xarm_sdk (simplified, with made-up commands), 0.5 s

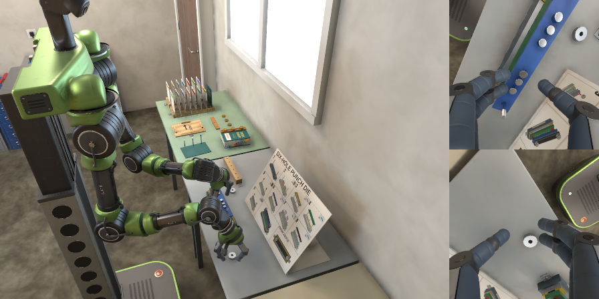R 422 -357 892, 0 0 -100, -85 52 0, 38, tips 0 -28 145, 12 27 146, -12 27 146. L 479 -85 933, 10 13 -99, 89 42 15, 38, tips 0 28 145, 12 -26 146, -12 -29 147. Base. Camera 167 -1119 1935, 25 78 -57, 95 -32 -2
right.set_servo_cartesian([421.6, -357.0, 891.6, 180.0, -0.1, -121.6])
right.set_gripper_position(256)
right.move_thumb(0.0, -28.2, 145.3)
right.move_index(11.5, 26.6, 146.4)
right.move_middle(-11.5, 27.1, 146.5)
left.set_servo_cartesian([478.9, -85.2, 933.2, 171.3, -4.2, 116.0])
left.set_gripper_position(257)
left.move_thumb(0.0, 27.5, 145.3)
left.move_index(11.5, -26.1, 146.1)
left.move_middle(-11.5, -29.4, 146.8)
base.move(0.0, 0.0, 0.0)

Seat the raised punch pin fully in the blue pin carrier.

right.set_servo_cartesian([421.8, -357.3, 891.4, 180.0, -0.2, -121.6])
right.set_gripper_position(258)
right.move_thumb(0.0, -28.3, 145.3)
right.move_index(11.5, 26.7, 146.3)
right.move_middle(-11.5, 27.2, 146.4)
left.set_servo_cartesian([479.1, -83.7, 925.7, 170.4, -4.5, 116.1])
left.set_gripper_position(200)
left.move_thumb(0.0, 23.5, 145.3)
left.move_index(11.5, -22.1, 146.1)
left.move_middle(-11.5, -22.4, 146.7)
base.move(-0.1, 0.0, 0.0)
